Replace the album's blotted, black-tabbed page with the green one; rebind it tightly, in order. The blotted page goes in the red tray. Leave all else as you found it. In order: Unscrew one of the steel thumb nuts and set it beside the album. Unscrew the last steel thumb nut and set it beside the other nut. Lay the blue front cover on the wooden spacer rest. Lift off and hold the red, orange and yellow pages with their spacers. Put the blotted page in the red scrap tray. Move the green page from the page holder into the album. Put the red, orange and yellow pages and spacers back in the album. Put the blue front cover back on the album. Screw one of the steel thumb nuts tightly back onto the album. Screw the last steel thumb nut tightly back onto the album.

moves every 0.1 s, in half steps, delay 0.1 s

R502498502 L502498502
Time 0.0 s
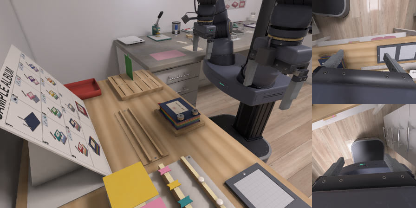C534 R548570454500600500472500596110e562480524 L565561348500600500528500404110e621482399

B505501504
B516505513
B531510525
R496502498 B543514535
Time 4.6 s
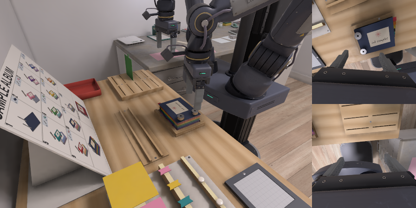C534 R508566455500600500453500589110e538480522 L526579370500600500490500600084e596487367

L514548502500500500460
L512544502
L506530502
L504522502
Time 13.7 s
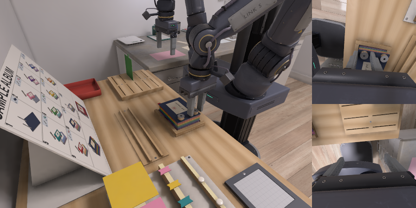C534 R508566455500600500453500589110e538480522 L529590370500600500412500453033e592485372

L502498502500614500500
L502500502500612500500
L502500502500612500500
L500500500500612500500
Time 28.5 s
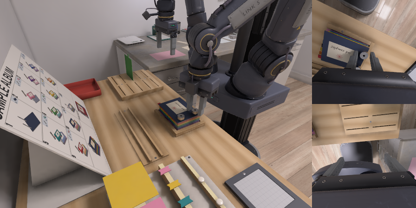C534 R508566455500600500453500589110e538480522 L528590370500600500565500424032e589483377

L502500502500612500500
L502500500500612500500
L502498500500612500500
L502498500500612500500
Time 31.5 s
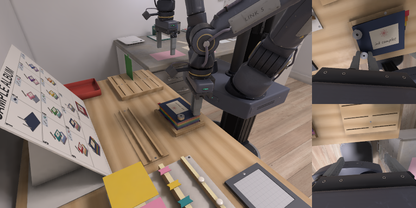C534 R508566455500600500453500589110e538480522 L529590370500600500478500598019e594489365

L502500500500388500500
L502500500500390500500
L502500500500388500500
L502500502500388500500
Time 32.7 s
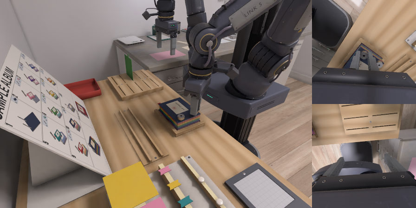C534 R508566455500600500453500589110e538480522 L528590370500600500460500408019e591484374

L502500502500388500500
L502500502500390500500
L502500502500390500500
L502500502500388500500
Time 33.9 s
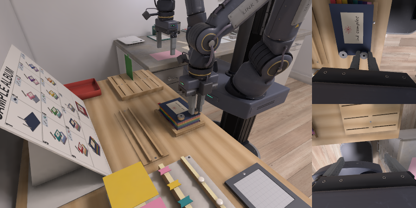C534 R508566455500600500453500589110e538480522 L529590370500600500586500551019e588481382

L502500502500390500500
L502500502500388500500
L500500502500394500500
L502500502500418500500
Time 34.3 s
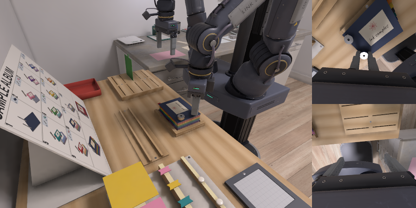C534 R508566455500600500453500589110e538480522 L529590370500600500520500598019e586480385

L502500502500444500500e479494540
L502500502500454500500e463492567
L500500502500456500500e455496579
L502500500500460500500e455502575
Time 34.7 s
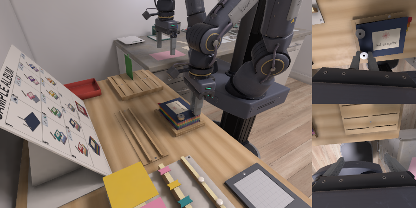C534 R508566455500600500454500589110e538480522 L529590370500600500470500595019e582479394

L502496500498472500500e469502556
L500492500
Le496500512
L502496500
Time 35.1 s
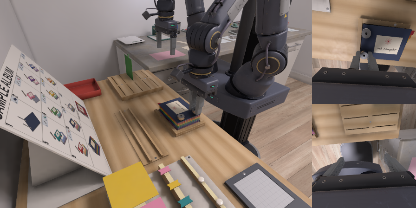C534 R508566455500600500453500589110e538479522 L528589370500600500451500587019e576479405

hold
hold
L502496500
L502490500500504500500e498500510
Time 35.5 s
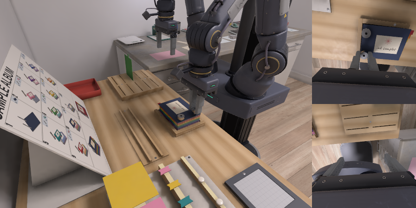C534 R508566455500600500453500589110e538480522 L529589370500600500451500587019e576479406

L502484498500522500500e498500516
L502482498500544500500e504500510
L506488492500572500500e516496484
L510494484500594500500
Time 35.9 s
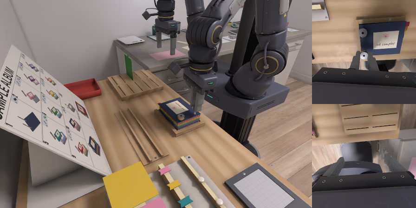C534 R508566455500600500454500589110e538480522 L529586369500600500474500597019e576479408

L514496476502602500500
L516498470500604500500e533500440
L520500466500604500500e531502446
L520504464500606500500
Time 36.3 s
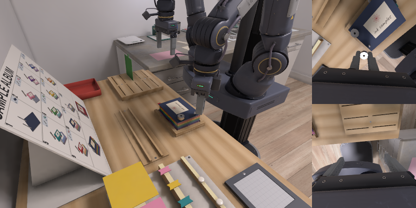C534 R508566455500600500453500589110e538479522 L532585364500600500549500587019e583478398

L518512468500604500500
L516520472500604500500
L512530480500606500500
L506536490500606500500
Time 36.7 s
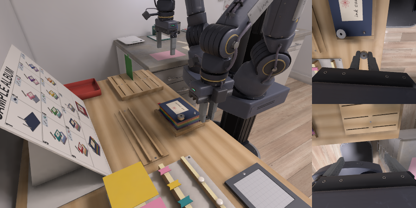C534 R508566455500600500453500589110e538479522 L535589357500600500596500528019e586479389

L504540498500606502500
L502538500500606502500
L502534502500608500500
L500526500500604500500
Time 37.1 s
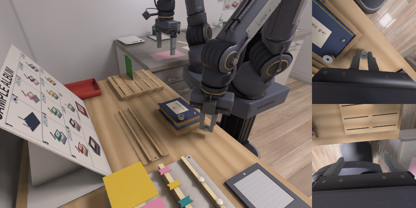C534 R508566455500600500453500589110e538480522 L535597356500600500587500451019e583482383

L502518502500582500500
L502512502500558500500
L502510502500532500500
L502508500500512500514
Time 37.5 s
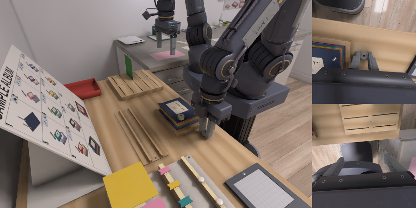C534 R508566455500600500453500589110e538479522 L535601356500600500549500413019e582484378

hold
hold
hold
hold
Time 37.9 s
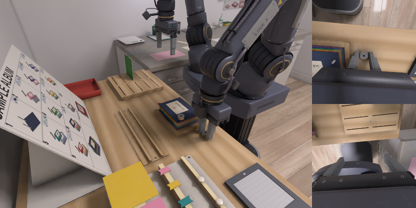C534 R508566455500600500453500589110e538479522 L535602356500600500546500411033e581484378

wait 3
L500496502
L500490502500504500500
L500482500500522500500
L502476500500544500500
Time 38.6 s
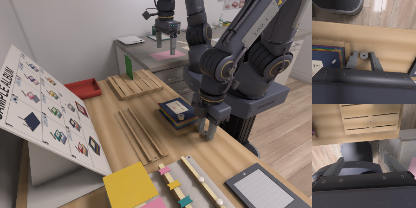C534 R508566455500600500453500589110e538479522 L535602356500600500546500411033e582484378

L502468500500570502500
L500460502500592502500
L498458502498602500500
L494458504498604500500
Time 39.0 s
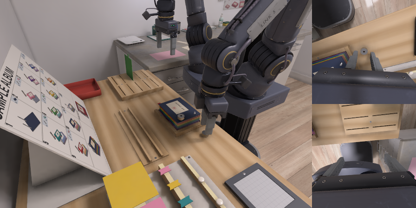C534 R508566455500600500453500589110e538479522 L535595356499600500497500400033e589483377

L484464508500606500500
L474470512500604500500
L468480514500604498500
L462488515500604500500
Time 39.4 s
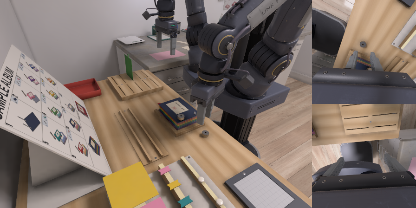C534 R508566455500600500453500589110e538479522 L532587357500600500427500431033e592482377

L458496517500606500500
L458498519500606500500
L462498517500606500500
L468500514500606502500
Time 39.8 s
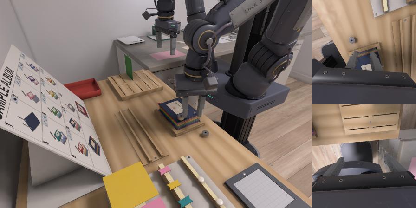C534 R508566455500600500454500589110e538479522 L523586361500600500400500502033e587485373

L474504512500604502500e480510488
L480510508500604500500e482512488
L488516508500606500500
L496518504500602500500
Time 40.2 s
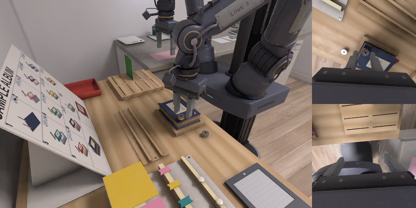C534 R508566455500600500453500589110e538480522 L517587363500600500430500572033e583487370

L500514502500576502500
L502510500500552500500e506518468
L502504500500536500477e513528450
hold
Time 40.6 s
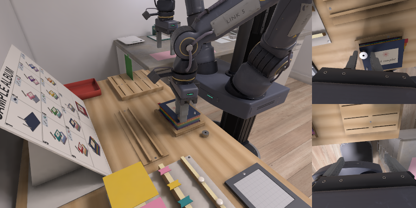C534 R508566455500600500453500589110e538480522 L516590363501600500483500599033e583490365

hold
L502498504500500500500
hold
hold
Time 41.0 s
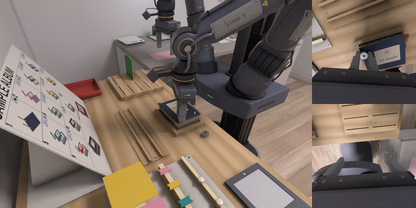C534 R508566455500600500453500589110e538479522 L516591363500600500491500600019e584493361

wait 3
L502500502500454500500
L502500502500406500500
L502498502500388500500
L502498502500386500500
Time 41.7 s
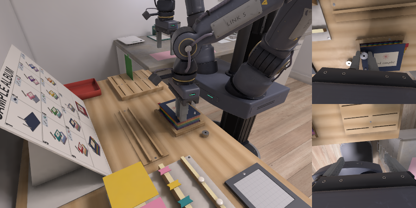C534 R508566455500600500453500589110e538479522 L516591363500600500459500591019e583492363

L502498502500388500500
L502498502500388500500
L502498502500390500500
L502498502500388500500
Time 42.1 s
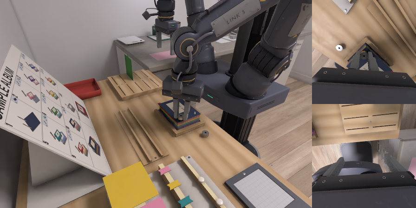C534 R508566455500600500453500589110e538479522 L516591363500600500405500530019e582489367

L502498502500388500500
L502498502500388500500
L500498502500388500500
L500498502500390500500
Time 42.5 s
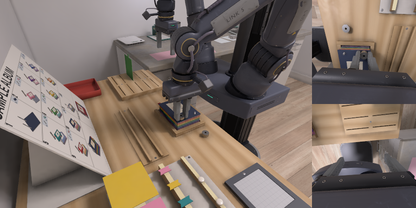C534 R508566455500600500453500589110e538479522 L516590363500600500414500449019e581487371

L502498502500390500500
L502498502500388500500
L502498502500386500500
L500498502500390500500
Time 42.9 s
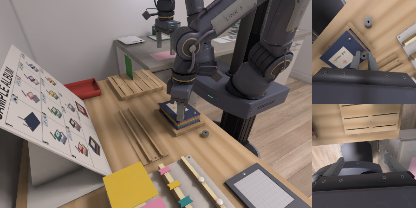C534 R508566455500600500453500589110e538479522 L516590363500600500481500402019e579486375

L502498502500386500500
L502498502500386500500
L502500502500386500500
L502500502500390500500
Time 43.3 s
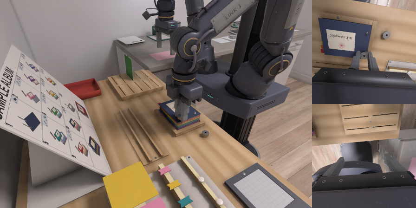C534 R508566455500600500453500589110e538479522 L516590363500600500560500420019e577485379

L502498502500390500500
L502498502500388500500
L502500502500388500500
L502500502500390500500
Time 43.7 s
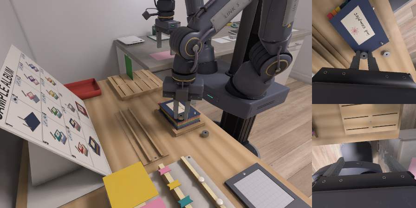C534 R508566455500600500453500589110e538479522 L516590363500600500600500491019e574483384

L502498502500388500500
L502498502500390500500
L502500502500390500500
L502500502500388500500
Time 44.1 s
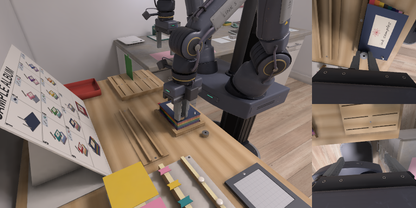C534 R508566455500600500453500589110e538479522 L516590363500600500574500568019e571483391

L502500502500388500500
L502498502500398500514
L502498502500436500500
L502500502500476500500
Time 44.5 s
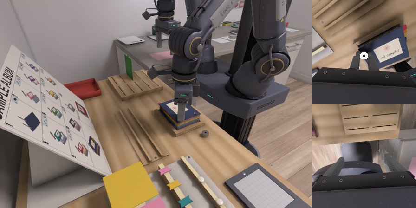C534 R508566455500600500453500589110e538479522 L516590363500600500501500600019e567483398

hold
hold
hold
hold
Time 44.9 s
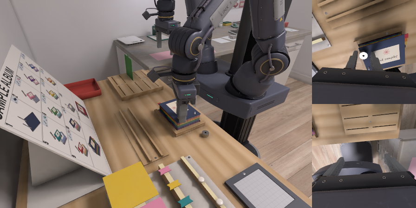C534 R508566455500600500453500589110e538479522 L516590363500600500491500600033e566483399

hold
L500498500500546500500
L500498500500592500500
L502498500500610500500
L502498500500614500500
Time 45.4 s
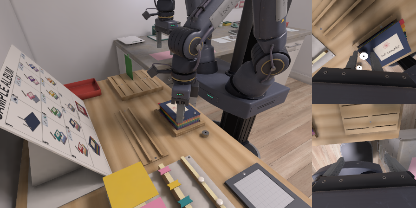C534 R508566455500600500453500589110e538479522 L516590363500600500534500594033e568483396

L502498500500612500500
L502498500500612500500
L502500500500614500500
L502500500500612500500
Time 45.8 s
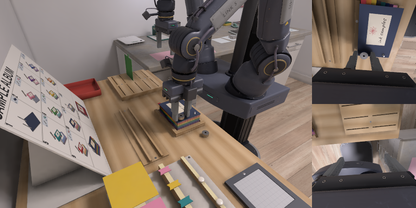C534 R508566455500600500453500589110e538479522 L516590363500600500593500537033e572483389

L502498502500610500500
L502498502500610500500
L502498500500612500500
L502500500500610500500
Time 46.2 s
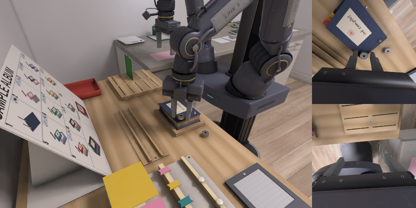C534 R508566455500600500453500589110e538479522 L516590363500600500590500456033e575484383

L500500502500612500500
L500498502500612500500
L500498500500614500500
L502498500500612500500
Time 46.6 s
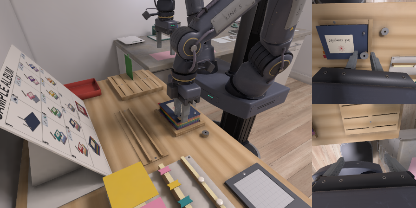C534 R508566455500600500453500589110e538479522 L516590363500600500527500404033e578485378

L502498500500610500500
L502498502500612500500
L502500502500610500500
L502500500500612500500
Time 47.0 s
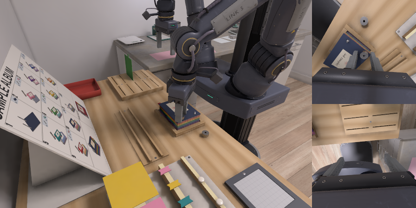C534 R508566455500600500453500589110e538479522 L516590363500600500448500415033e580487373

L502500500500614500500
L500498500500612500500
L500498502500610500500
L502498502500610502500
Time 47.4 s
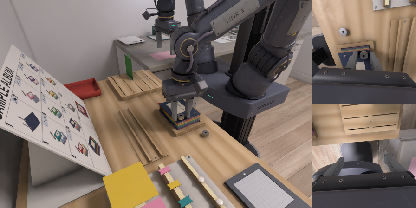C534 R508566455500600500453500589110e538479522 L516590363500600500402501482033e581488369

L502500502500614502500
L502500500500614500500
L502500500500612500500
L502498502500612500500
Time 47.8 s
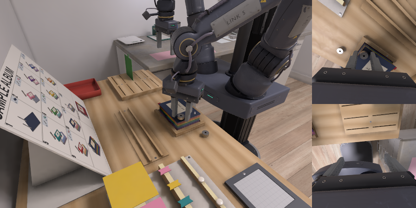C534 R508566455500600500453500589110e538479522 L516590363500600500421500562033e583490365

L502498502500612500500
L500498500500604500500
L500498500500566502500
hold
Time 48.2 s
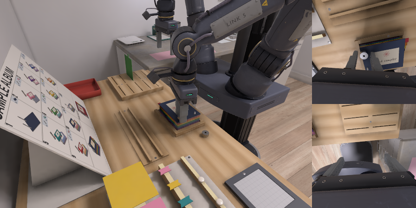C534 R508566455500600500453500589110e538479522 L516590363500600500487500599033e584493361

hold
L502500502500500500477
hold
hold
hold
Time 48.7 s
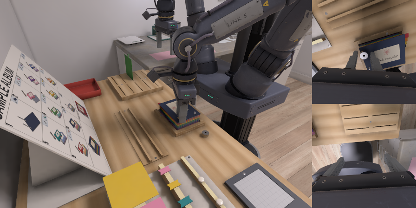C534 R508566455500600500453500589110e538479522 L516590363500600500491500600030e584493361

hold
hold
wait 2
L500498502500452500500
L500498502500406500500
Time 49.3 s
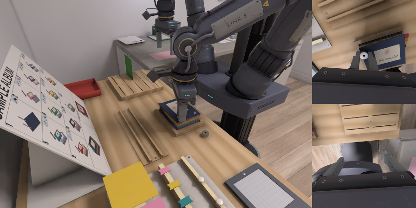C534 R508566455500600500453500589110e538479522 L516590363500600500486500599019e584493361

L500498502500392500500
L502498500500390500500
L502498500500388500500
L502498500500386500500
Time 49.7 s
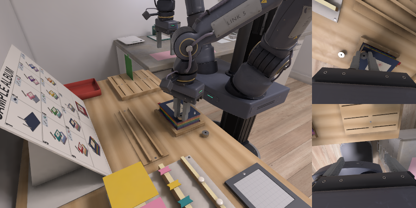C534 R508566455500600500453500589110e538479522 L516590363500600500419500559019e583491364

L502498502500386500500
L502498502500388500500
L502498502500386500500
L500498502500388500500
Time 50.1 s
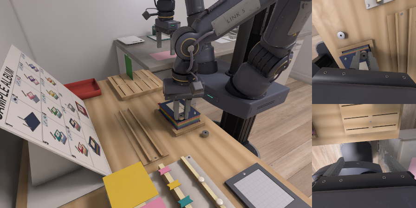C534 R508566455500600500453500589110e538479522 L516590363500600500403500478019e582489368

L502498502500390500500
L502498502500386500500
L502498502500386500500
L502498502500388500500
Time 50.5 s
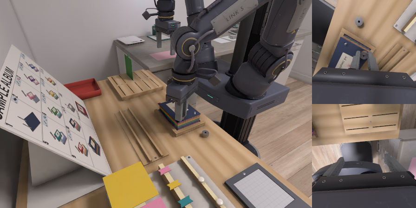C534 R508566455500600500453500589110e538479522 L516590363500600500451500413019e580487372

L502498502500390500500
L502498502502386500500
L502498502502388500500
L502498502500388500500
